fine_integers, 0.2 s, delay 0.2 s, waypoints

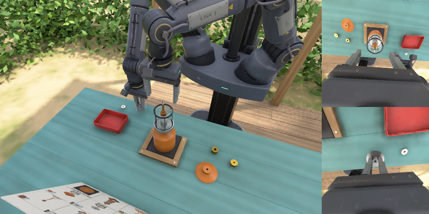R 445 -252 65, 0 0 -100, 21 -98 0, 17. L 536 -45 298, 0 0 -100, 22 -98 0, 84. Base. Camera 894 230 710, -55 -43 -72, -59 81 -4
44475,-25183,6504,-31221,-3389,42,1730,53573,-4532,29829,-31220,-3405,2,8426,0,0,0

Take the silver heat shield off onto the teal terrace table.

43697,-27141,3834,-31284,-3202,27,1313,53112,-4689,29750,-31250,-3374,50,8426,19,-54,0
